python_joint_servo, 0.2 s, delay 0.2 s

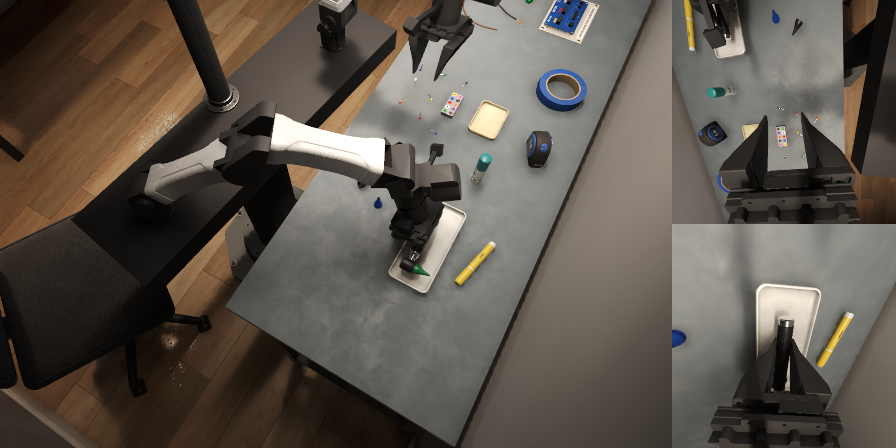R joints 34 57 52 54 98 114, 532 44 847, 31 5 -95, 94 14 32, 19. L joints -4 0 102 73 75 91, 360 235 1009, 12 -26 -96, -99 -10 -10, 45. Camera 659 -382 1743, -29 30 -91, 78 62 -4
right.servo_j([0.601, 1.003, 0.902, 0.940, 1.705, 1.998])
right.gripper.move(0.019)
left.servo_j([-0.076, -0.008, 1.778, 1.266, 1.303, 1.596])
left.gripper.move(0.045)

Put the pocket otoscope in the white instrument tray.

right.servo_j([0.601, 0.991, 1.019, 0.807, 1.704, 1.998])
right.gripper.move(0.009)
